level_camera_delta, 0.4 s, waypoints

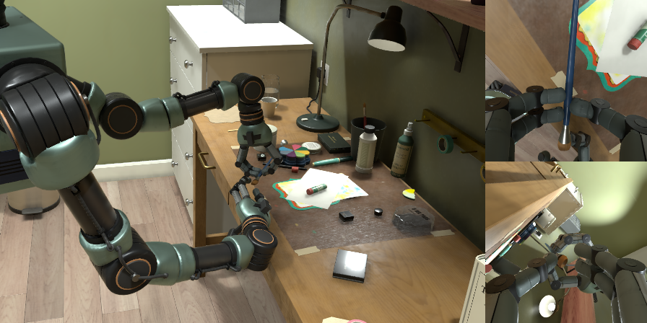R 44 675 1250, -5 -8 100, -77 -63 -9, 19, tips 0 -19 146, 12 17 146, -12 18 147. L 73 676 1327, 19 98 -8, 93 -21 -30, 3, tips 0 12 129, 12 -8 131, -12 -9 130. Camera 741, 2 43 90, 100 -4 0

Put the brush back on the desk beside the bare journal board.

R451495433500500501499t500500500i500500500m500500500 L457487632502467501497t500498498i500502499m500503499
